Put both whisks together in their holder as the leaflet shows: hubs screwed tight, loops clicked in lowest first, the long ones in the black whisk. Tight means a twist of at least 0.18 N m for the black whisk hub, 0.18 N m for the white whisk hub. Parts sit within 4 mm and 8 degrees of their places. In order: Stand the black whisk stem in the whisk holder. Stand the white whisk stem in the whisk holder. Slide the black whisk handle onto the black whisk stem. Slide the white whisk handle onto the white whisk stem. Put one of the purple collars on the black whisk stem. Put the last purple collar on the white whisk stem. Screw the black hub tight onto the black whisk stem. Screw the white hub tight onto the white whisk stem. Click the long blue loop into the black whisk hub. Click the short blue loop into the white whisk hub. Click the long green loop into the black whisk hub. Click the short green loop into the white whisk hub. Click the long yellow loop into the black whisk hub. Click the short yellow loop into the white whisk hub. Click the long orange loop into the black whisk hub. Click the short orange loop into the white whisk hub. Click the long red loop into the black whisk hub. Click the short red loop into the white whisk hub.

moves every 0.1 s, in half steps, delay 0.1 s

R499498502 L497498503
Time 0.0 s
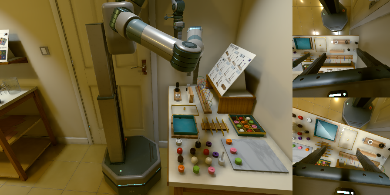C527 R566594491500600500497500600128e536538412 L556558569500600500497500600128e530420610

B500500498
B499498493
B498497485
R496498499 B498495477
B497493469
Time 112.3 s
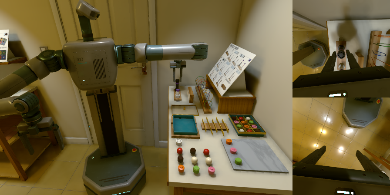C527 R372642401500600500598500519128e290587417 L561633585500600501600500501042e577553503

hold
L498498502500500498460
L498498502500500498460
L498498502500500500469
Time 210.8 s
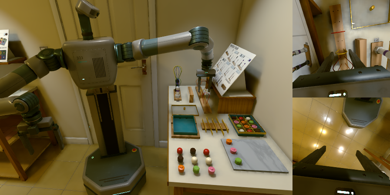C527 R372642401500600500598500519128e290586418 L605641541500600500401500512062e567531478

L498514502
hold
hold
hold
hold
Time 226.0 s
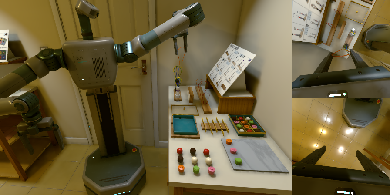C527 R372642401500600500598500519128e290586418 L565573583513599497410510457073e564504500

L477502510500492502500
L494500504
hold
hold
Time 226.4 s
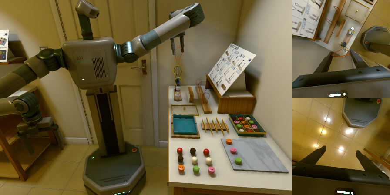C527 R372642401500600500598500519128e290586418 L562573584512599498412509453073e565504503

hold
hold
hold
L496498504
hold
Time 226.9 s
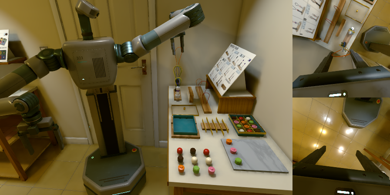C527 R372642401500600500598500519128e290586418 L562573585512599498412509453073e565504503

hold
hold
L498524502498500498500
L498550502
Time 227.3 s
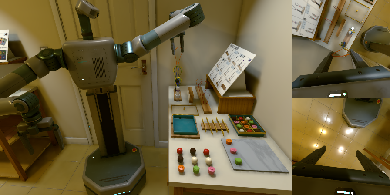C527 R372642401500600500598500519128e290586418 L561573585512599498412510453073e565504503

L496584502496498496500
L496604504496498496500
L496616502494498496500
L498614502496498496500
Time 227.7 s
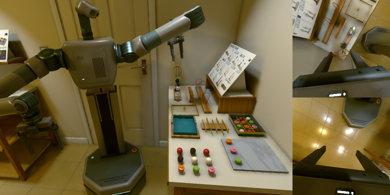C527 R372642401500600500598500519128e290586418 L561588585514599495413510452073e567507506

L496592502
L496564502
L496532502
L498512500
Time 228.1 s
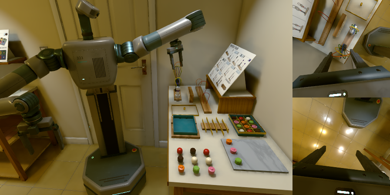C527 R372642401500600500598500519128e290586418 L561603585516599494413511451073e570512511

hold
hold
hold
L498502504498502500500
L498506504
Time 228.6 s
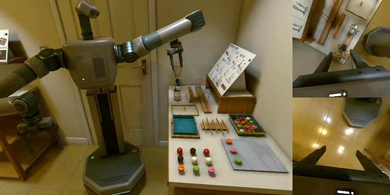C527 R372642401500600500598500519128e290586418 L561604585516599494413511451073e570512511

L496514504
L498516502
hold
L498504500
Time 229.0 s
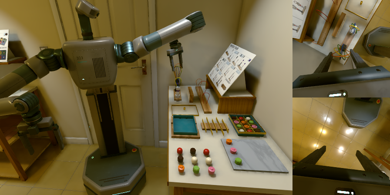C527 R372642401500600500598500519128e290586418 L561607585516599494413511452073e571513512

hold
hold
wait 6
L498508500
L498516500
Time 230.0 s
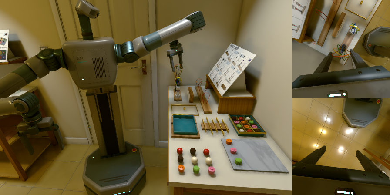C527 R372642401500600500598500519128e290586418 L561607585516599494413511452073e571513512

L498524502
L498524502
L498520502500500500500
L498518500
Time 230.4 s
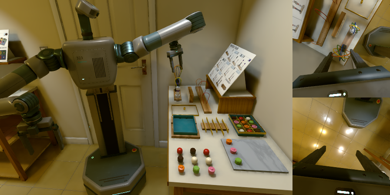C527 R372642401500600500598500519128e290586418 L561609585516599494413511452073e571514513

L498506500
L498496500
L498488502
L498482502
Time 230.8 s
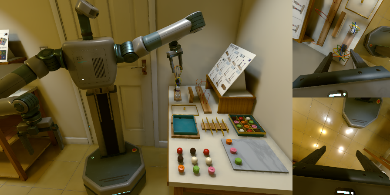C527 R372642401500600500598500519128e290586418 L561609585517598494413512452073e571514513

L496482502
hold
hold
hold
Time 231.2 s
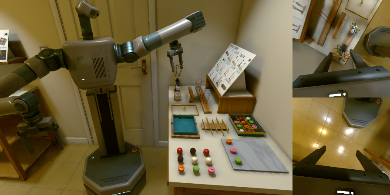C527 R372642401500600500598500519128e290586418 L561607585516598494413512452073e571513512

hold
L496508500
L496518500
L496518500
L496510502500500502510
